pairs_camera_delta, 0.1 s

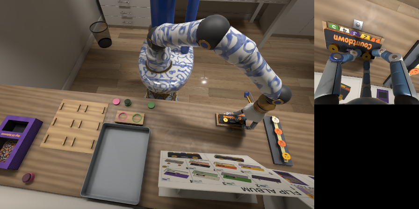R 433 85 731, 2 48 88, 93 32 -19, 30, tips 0 -23 146, 20 12 146, -20 11 147. Base. Camera 746, -2 -48 -88

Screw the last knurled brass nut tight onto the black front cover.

position x=+0 y=+0 z=+0 rotation rx=+0.0 ry=+0.1 rz=+0.1 grip=-2 thumb thumb_x=+0 thumb_y=+2 thumb_z=+0 index index_x=-2 index_y=-1 index_z=+0 middle middle_x=+2 middle_y=-1 middle_z=+0
